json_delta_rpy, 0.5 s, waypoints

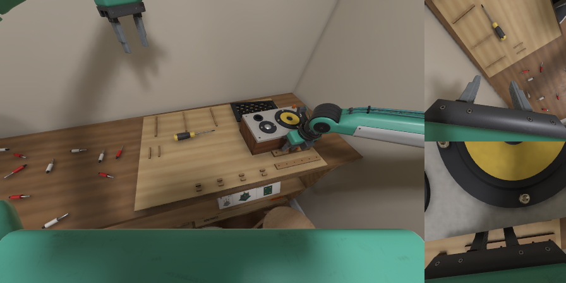R 497 -332 46, 20 5 -98, 23 -97 0, 28. L 648 238 386, 0 0 -100, -87 50 0, 58. Base. Head 0 50. Camera 132 -1 538, 63 0 -77, 0 -100 0

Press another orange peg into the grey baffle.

{"right": {"position": {"x": 0.1, "y": 0.0, "z": -6.3}, "rotation": {"roll": 0.0, "pitch": -0.1, "yaw": 0.0}}, "left": {"position": {"x": -0.4, "y": -0.1, "z": 0.2}}}
